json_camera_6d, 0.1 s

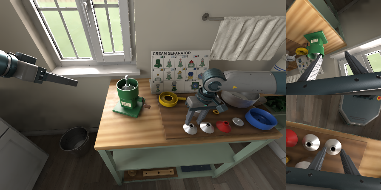R 259 139 604, -1 75 66, -99 8 -9, 51. L -314 -60 477, 29 10 95, -91 -28 31, 80. Base. Camera 579, 0 -75 -67
{"right": {"position": [0.259, 0.139, 0.604], "rotation": [0.122, 0.658, -0.743, -0.993, 0.077, -0.095], "gripper": 0.051}, "left": {"position": [-0.314, -0.060, 0.477], "rotation": [-0.296, 0.955, -0.014, -0.910, -0.277, 0.309], "gripper": 0.080}, "base": [0.000, 0.000, 0.000]}

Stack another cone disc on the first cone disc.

{"right": {"position": [0.261, 0.142, 0.605], "rotation": [0.121, 0.657, -0.744, -0.993, 0.078, -0.093], "gripper": 0.051}, "left": {"position": [-0.314, -0.060, 0.477], "rotation": [-0.295, 0.955, -0.014, -0.910, -0.276, 0.309], "gripper": 0.080}, "base": [0.000, 0.000, 0.000]}
